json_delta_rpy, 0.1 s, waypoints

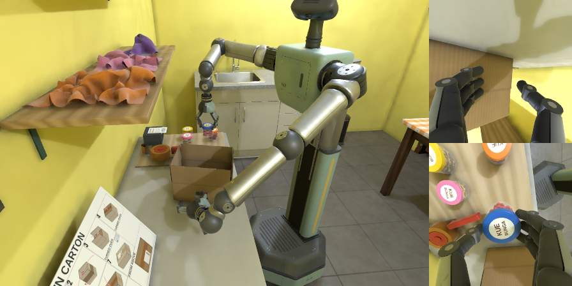R 435 -311 181, 0 1 -100, -85 52 0, 61, tips 0 -38 145, 23 34 146, 0 41 146, -23 34 146. L 683 133 75, 4 -91 -42, 100 4 0, 59, tips 0 39 145, 23 -38 147, 0 -38 147, -23 -38 147. Base. Camera 870 862 786, -33 -80 -50, -92 38 -1

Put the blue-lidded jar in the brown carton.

{"right": {"position": {"x": 20.3, "y": 69.9, "z": 33.8}, "rotation": {"roll": -0.1, "pitch": 0.1, "yaw": 0.1}, "grip": 0.37, "thumb": {"thumb_x": 0.0, "thumb_y": 14.7, "thumb_z": -2.7}, "index": {"index_x": 0.0, "index_y": -6.9, "index_z": -0.9}, "middle": {"middle_x": 0.0, "middle_y": -14.5, "middle_z": -1.8}, "ring": {"ring_x": 0.0, "ring_y": -5.8, "ring_z": -0.7}}, "left": {"position": {"x": -0.6, "y": 0.4, "z": 0.3}, "rotation": {"roll": 0.0, "pitch": 0.3, "yaw": 0.4}, "thumb": {"thumb_x": 0.0, "thumb_y": 0.3, "thumb_z": 0.0}, "index": {"index_x": 0.0, "index_y": 0.1, "index_z": 0.1}, "middle": {"middle_x": 0.0, "middle_y": -0.3, "middle_z": 0.0}, "ring": {"ring_x": 0.0, "ring_y": 0.1, "ring_z": -0.1}}, "base": {"forward": 0.2, "left": 0.5, "turn_left": 0.0}}
